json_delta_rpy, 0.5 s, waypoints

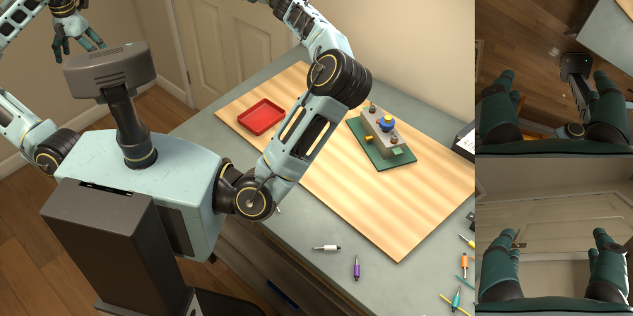R 655 -62 453, 76 65 -5, 8 -2 100, 112, tips 19 -66 131, 19 66 131, -19 66 131, -19 -66 131. L 350 320 347, 0 0 -100, 0 -100 0, 112, tips 19 66 131, 19 -66 131, -19 -66 131, -19 66 131. Base. Camera -454 -433 1033, 61 27 -75, 31 -95 -9

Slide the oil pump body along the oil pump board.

{"right": {"position": {"x": -30.5, "y": -57.5, "z": -50.5}, "rotation": {"roll": -54.9, "pitch": -21.4, "yaw": 42.8}, "thumb": {"thumb_x": 0.0, "thumb_y": 0.2, "thumb_z": 0.1}, "index": {"index_x": 0.0, "index_y": -0.2, "index_z": 0.1}, "middle": {"middle_x": 0.0, "middle_y": -0.2, "middle_z": 0.1}, "ring": {"ring_x": 0.0, "ring_y": 0.3, "ring_z": 0.1}}, "left": {"position": {"x": 0.6, "y": 0.7, "z": -0.4}}, "base": {"forward": 0.1, "left": 0.1, "turn_left": 0.1}}
